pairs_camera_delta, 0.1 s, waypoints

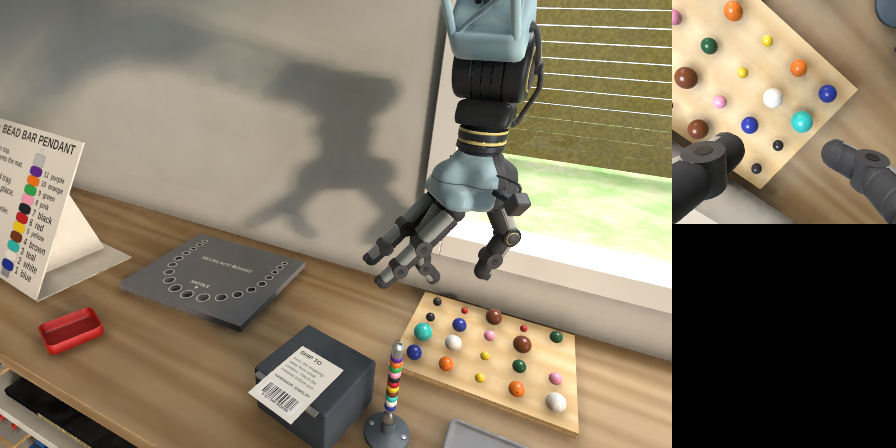R 178 64 599, -3 90 43, -98 5 -19, 55, tips 0 -41 176, 30 123 158, 0 38 178, -30 123 158. Camera 480, 3 -90 -44

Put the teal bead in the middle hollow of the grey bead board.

position x=-23 y=+39 z=+37 rotation rx=+1.1 ry=+0.9 rz=+1.1 thumb thumb_x=+0 thumb_y=-1 thumb_z=+0 index index_x=+0 index_y=+2 index_z=-2 middle middle_x=+0 middle_y=+0 middle_z=+0 ring ring_x=+0 ring_y=+2 ring_z=-2
